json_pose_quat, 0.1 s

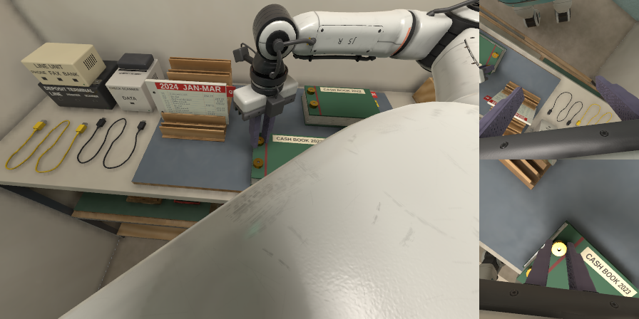R 358 -282 81, 0 0 -100, -13 -99 0, 24. L 368 63 457, 0 0 -100, 0 100 0, 128. Base. Head -37 56. Camera 127 -43 473, 45 -33 -83, -60 -80 0
{"right": {"position": [0.358, -0.282, 0.081], "rotation": [0.000, 0.998, -0.066, -0.001], "gripper": 0.024}, "left": {"position": [0.368, 0.063, 0.457], "rotation": [0.001, -0.001, 1.000, -0.001], "gripper": 0.128}, "base": [0.000, 0.000, 0.000], "head": [-0.639, 0.978]}

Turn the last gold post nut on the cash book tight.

{"right": {"position": [0.359, -0.281, 0.082], "rotation": [0.000, 0.951, -0.310, -0.001], "gripper": 0.000}}
